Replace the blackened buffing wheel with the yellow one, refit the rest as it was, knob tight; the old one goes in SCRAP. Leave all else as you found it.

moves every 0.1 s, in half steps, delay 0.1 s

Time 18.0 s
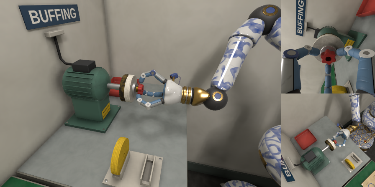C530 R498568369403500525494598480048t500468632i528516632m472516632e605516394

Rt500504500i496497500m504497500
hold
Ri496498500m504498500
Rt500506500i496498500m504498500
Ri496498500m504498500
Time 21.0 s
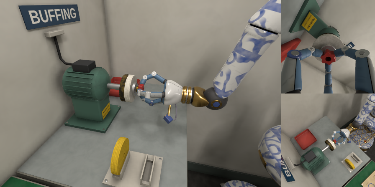C530 R498569369403500525492405469033t500476632i522512632m480512632e589493344

R504502498612500470500
R504502498612500470500
R504502498610500470500
R504502498610500470500
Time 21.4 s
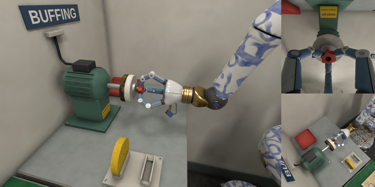C530 R498568369403500525477460411033t500476632i522511632m480512632e587494334

R506502498610500472500
R506502498612500472500t500518488i475488481m521485482
R506502500612500470500
R506502500612502470500
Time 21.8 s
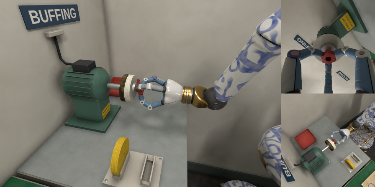C530 R498568368403500525477541412033t500476632i522512632m480512632e585497324

R506502500610502470500
R506502500612500470500
R506502500612500470500
R506502500604500472500
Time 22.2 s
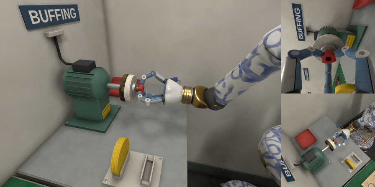C530 R498569368403500525493595471033t500476632i522512632m480512632e582503311

R506500500566502482500
R506500500526502494500
hold
hold
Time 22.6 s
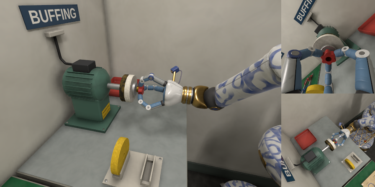C530 R498569368403500525505598520033t500476632i522512632m480512632e581510301

Rt500513492i480490487m518488487
Rt500505497i492496496m507495496
Rt500499500i500500501m500500501
Rt500498500i501500500m499500500
Rt500497500i502500500m499501500
Rt500497500i502501499m499500499
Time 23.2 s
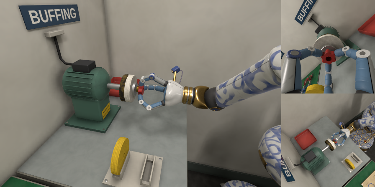C530 R499569368403500525505598521036t500475632i523514633m478514633e581510301

Rt500494500i505502499m496502499
Ri505503500m495502499
Ri503502500
hold
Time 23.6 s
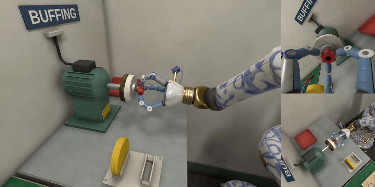C530 R499569368403500525505598520046t500469632i527515633m474515632e581510301

R500500502492500502500
R498500502456500512500
R498500502414500522500
R498500502392500528500
